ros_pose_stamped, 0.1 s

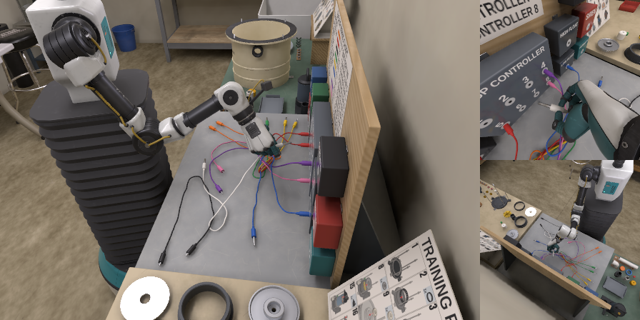R 551 -315 934, 54 24 -81, 7 -97 -24, 2, tips 18 34 107, 19 56 108, 7 45 62, -10 43 56, -22 42 51. Base. Camera 341 -1115 1583, 9 76 -64, 99 -16 -5
pose: {position: {x: 0.5508, y: -0.3155, z: 0.9341}, orientation: {x: -0.951, y: 0.000, z: -0.281, w: 0.128}}
gripper: {position: 0.0015}
thumb: {thumb_x: 0.0182, thumb_y: 0.0342, thumb_z: 0.1067}
index: {index_x: 0.0188, index_y: 0.0562, index_z: 0.1082}
middle: {middle_x: 0.0066, middle_y: 0.0452, middle_z: 0.0623}
ring: {ring_x: -0.0098, ring_y: 0.0429, ring_z: 0.0555}
little: {little_x: -0.0219, little_y: 0.0417, little_z: 0.0507}
base: {forward: 0.0000, left: 0.0000, turn_left: 0.000}

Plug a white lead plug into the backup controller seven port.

pose: {position: {x: 0.5792, y: -0.3248, z: 0.9061}, orientation: {x: -0.946, y: 0.119, z: -0.290, w: 0.078}}
gripper: {position: 0.0000}
thumb: {thumb_x: 0.0201, thumb_y: 0.0551, thumb_z: 0.0936}
index: {index_x: 0.0225, index_y: 0.0363, index_z: 0.0942}
middle: {middle_x: 0.0067, middle_y: 0.0444, middle_z: 0.0629}
ring: {ring_x: -0.0099, ring_y: 0.0431, ring_z: 0.0552}
little: {little_x: -0.0215, little_y: 0.0417, little_z: 0.0507}
base: {forward: 0.0001, left: 0.0001, turn_left: 0.000}
